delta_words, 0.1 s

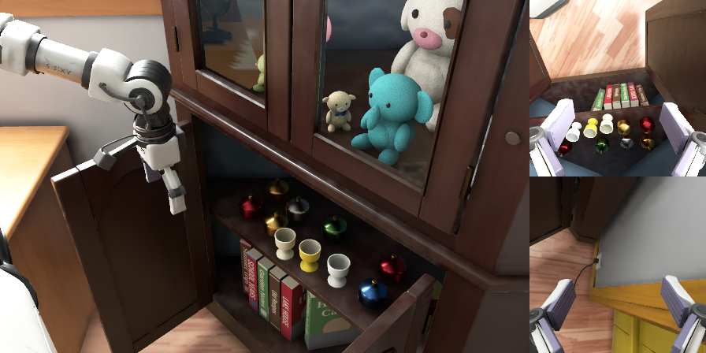R 309 611 138, 28 71 64, 90 -43 9, 96. L -190 595 712, 0 100 0, -55 0 84, 96. Camera 867, -1 62 79, 100 2 0

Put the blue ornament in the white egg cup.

R right 0 L right 0
